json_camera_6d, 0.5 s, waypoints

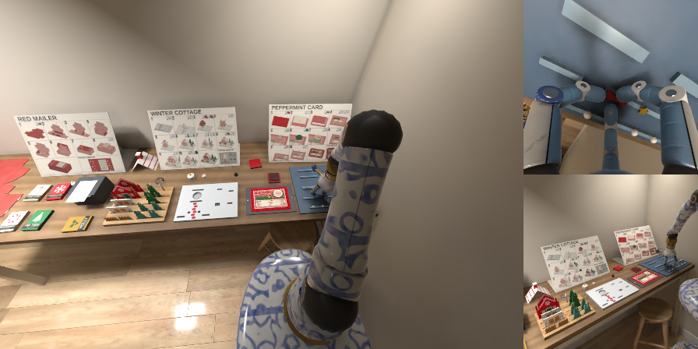R 282 102 843, 0 66 75, 100 -5 5, 17, tips 0 -16 133, 14 8 133, -14 8 133. Base. Head -5 49. Camera 726, 0 -65 -76
{"arm": {"position": [0.282, 0.102, 0.843], "rotation": [-0.075, -0.752, 0.654, 0.997, -0.055, 0.052], "gripper": 0.017, "thumb": [0.000, -0.016, 0.133], "index": [0.014, 0.008, 0.133], "middle": [-0.014, 0.008, 0.133]}, "base": [0.000, 0.000, 0.000], "head": [-0.086, 0.858]}

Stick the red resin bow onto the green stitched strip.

{"arm": {"position": [0.282, 0.104, 0.845], "rotation": [-0.076, -0.753, 0.653, 0.997, -0.055, 0.052], "gripper": 0.004, "thumb": [0.000, -0.010, 0.132], "index": [0.008, 0.005, 0.132], "middle": [-0.007, 0.005, 0.132]}, "base": [0.000, 0.000, 0.000], "head": [-0.086, 0.858]}
